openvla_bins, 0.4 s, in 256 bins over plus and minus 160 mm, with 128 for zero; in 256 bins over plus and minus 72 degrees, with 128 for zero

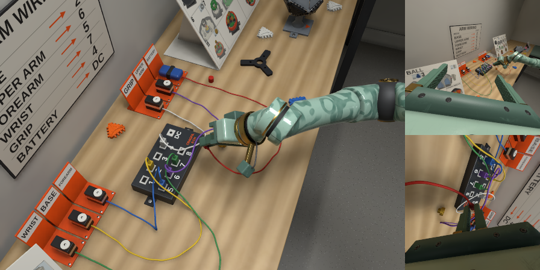R 12 16 871, -63 20 75, -78 -7 -63, 11. L -66 275 325, -31 -60 73, 95 -15 28, 110. Base. Camera 826, -4 -58 -82

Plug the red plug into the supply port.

101 105 136 80 142 185 0 128 128 128 128 128 128 255 128 128 128
